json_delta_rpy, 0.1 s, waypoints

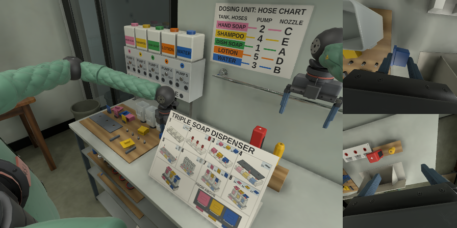R 814 -405 350, 0 0 -100, 0 -100 0, 110. L 714 98 81, 0 1 -100, -13 -99 -1, 41. Base. Camera 163 -458 669, 62 58 -52, 68 -73 0

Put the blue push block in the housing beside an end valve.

{"right": {"position": {"x": -0.3, "y": 0.7, "z": 0.2}, "rotation": {"roll": -0.1, "pitch": -0.1, "yaw": 0.0}}, "left": {"position": {"x": 31.9, "y": -42.1, "z": 6.7}, "rotation": {"roll": -0.4, "pitch": -0.1, "yaw": -14.4}, "grip": 0.29}}
